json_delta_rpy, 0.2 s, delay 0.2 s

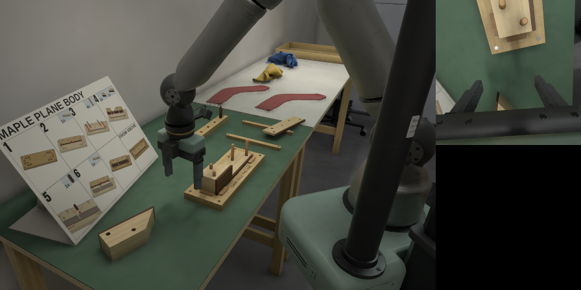R 287 387 903, 0 -1 -100, -82 -58 0, 84. Camera -396 527 1365, 83 -28 -47, -32 -95 1

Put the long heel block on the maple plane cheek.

{"arm": {"position": {"x": -19.6, "y": 39.2, "z": -1.5}, "rotation": {"roll": 0.1, "pitch": 0.4, "yaw": -3.2}}}
